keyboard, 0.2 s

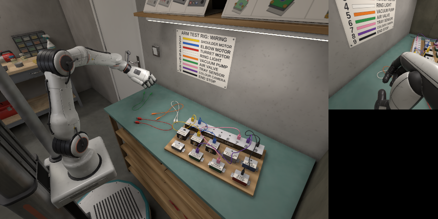R -144 557 1068, 24 84 48, 88 2 -47, 9, tips 24 45 155, 25 88 156, 9 61 105, -14 57 94, -30 56 84. Base. Camera 731, -4 60 80, 100 7 0

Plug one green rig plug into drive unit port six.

> a15 f40 w32 k2 q1 l1 x1
